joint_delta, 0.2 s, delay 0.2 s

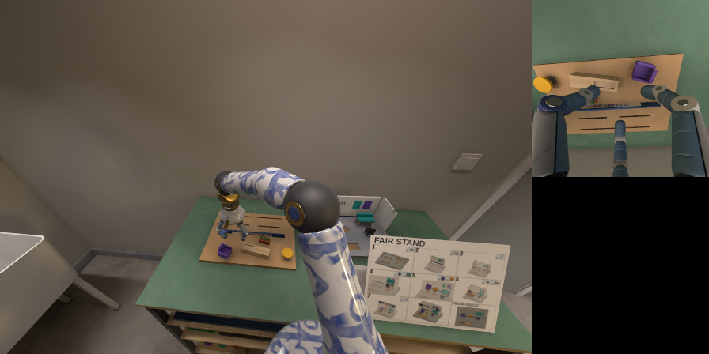R joints -23 36 24 84 -16 64 -5, 465 323 1027, 0 -2 -100, 57 82 -1, 67, tips 0 -41 146, 36 21 147, -36 20 147. Torso joints 580. Base. Camera 28 160 1621, 81 8 -58, 10 -100 0

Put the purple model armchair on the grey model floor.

R452587521466452458417501t500500501i500500500m500500500 B500500500
